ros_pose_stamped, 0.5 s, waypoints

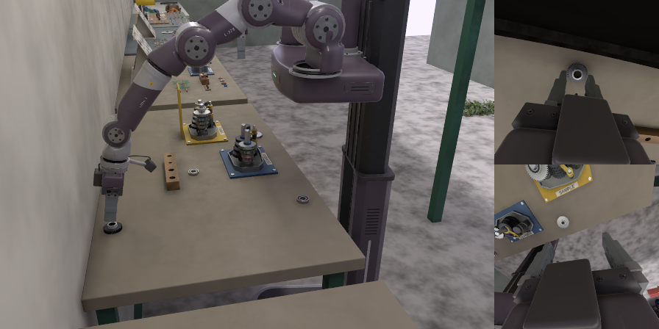R 239 -433 311, 0 0 -100, 0 -100 0, 94. L 585 288 55, 19 4 -98, 19 -98 0, 38. Base. Camera 251 1280 648, -2 -90 -43, -100 2 -1
right_pose: {position: {x: 0.2391, y: -0.4334, z: 0.3109}, orientation: {x: -1.000, y: 0.000, z: -0.001, w: 0.002}}
right_gripper: {position: 0.0940}
left_pose: {position: {x: 0.5849, y: 0.2881, z: 0.0549}, orientation: {x: -0.990, y: -0.097, z: -0.099, w: 0.011}}
left_gripper: {position: 0.0377}
base: {forward: 0.0000, left: 0.0000, turn_left: 0.000}

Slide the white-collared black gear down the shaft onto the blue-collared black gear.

right_pose: {position: {x: 0.2394, y: -0.4333, z: 0.3109}, orientation: {x: -1.000, y: 0.000, z: -0.001, w: 0.002}}
left_pose: {position: {x: 0.5870, y: 0.2850, z: 0.0251}, orientation: {x: -0.990, y: -0.097, z: -0.100, w: 0.011}}
base: {forward: 0.0001, left: 0.0000, turn_left: 0.000}
